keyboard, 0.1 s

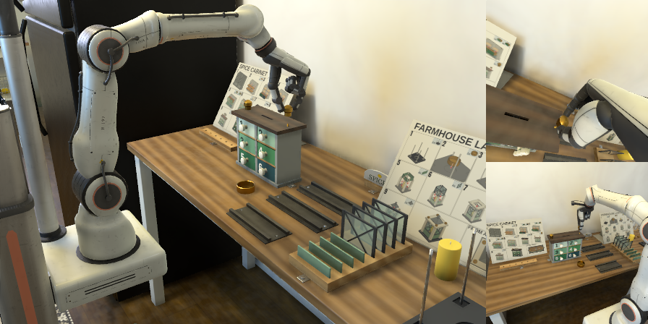R 131 428 1450, 0 100 0, 95 0 31, 12, tips 21 43 176, 22 89 177, 9 64 89, -14 60 80, -31 60 72. Base. Camera 694, -1 39 92, 100 2 0

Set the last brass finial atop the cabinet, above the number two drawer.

> x12
